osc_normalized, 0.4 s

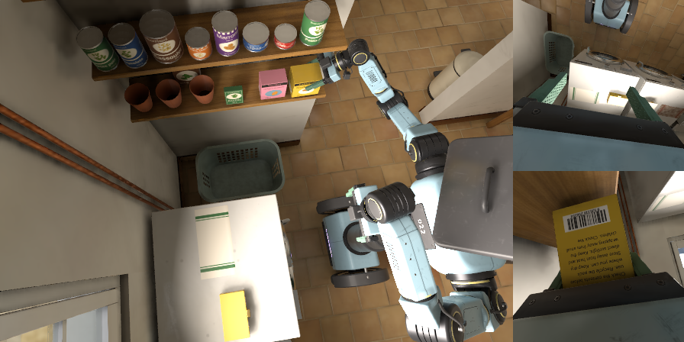R 337 -624 326, 82 1 -57, -1 100 0, 78. L 353 -52 550, 0 0 -100, 0 100 0, 110. Camera 639 10 1355, -5 -27 -96, -99 15 1

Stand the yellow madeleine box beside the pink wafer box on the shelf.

[0.000, -0.020, -0.041, 0.000, 0.000, 0.000, -0.26, 0.000, 0.000, 0.000, 0.000, 0.000, 0.000, -1.00]
